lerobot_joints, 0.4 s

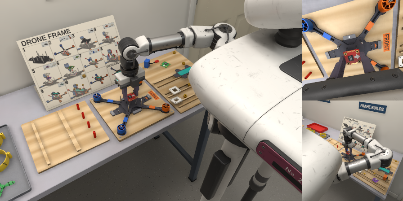R joints 46 100 -85 122 -79 89 76, 628 113 74, 0 0 -100, 2 -100 0, 41. Torso joints 601. Base. Camera -48 486 800, 58 -41 -70, -56 -83 2
{"j1.pos": 45.9, "j2.pos": 99.8, "j3.pos": -84.6, "j4.pos": 122.1, "j5.pos": -78.6, "j6.pos": 89.2, "j7.pos": 75.6, "grip.pos": 37, "t1.pos": 600.7, "forward.pos": 0.0, "left.pos": 0.0, "turn_left.pos": 0.0}

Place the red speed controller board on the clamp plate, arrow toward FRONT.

{"j1.pos": 45.9, "j2.pos": 99.4, "j3.pos": -85.2, "j4.pos": 122.1, "j5.pos": -79.2, "j6.pos": 88.9, "j7.pos": 75.5, "grip.pos": 30, "t1.pos": 600.7, "forward.pos": 0.0, "left.pos": 0.0, "turn_left.pos": 0.0}
